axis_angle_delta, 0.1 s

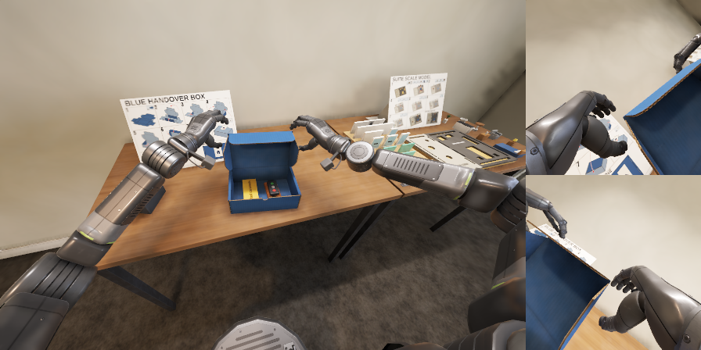R 620 -279 998, 71 31 -63, 58 24 78, 62, tips 15 8 125, 21 85 125, 4 85 126, -13 86 122, -28 88 109. L 658 -19 1023, 62 -46 -63, -52 36 -78, 61, tips 15 -9 124, 21 -85 126, 4 -85 125, -13 -86 122, -27 -85 110. Base. Head -14 39. Camera 121 -22 1332, 70 -19 -69, -24 -97 2

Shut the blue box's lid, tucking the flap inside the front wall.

right position: 0.2 0.5 0.8; rotation: 0.03 0.05 -1.00 1.5; thumb: 0.0 0.0 0.0; index: 0.0 0.0 0.0; middle: 0.0 0.0 0.0; ring: 0.0 0.1 0.0; little: 0.1 0.0 0.0
left position: -0.1 0.0 -0.6; gripper: 6.1; thumb: 0.0 0.0 0.0; index: 0.0 0.0 0.0; middle: 0.0 0.0 0.0; ring: 0.0 -0.1 0.0; little: -0.1 -0.3 -0.1
base: 0.0 0.0 0.0
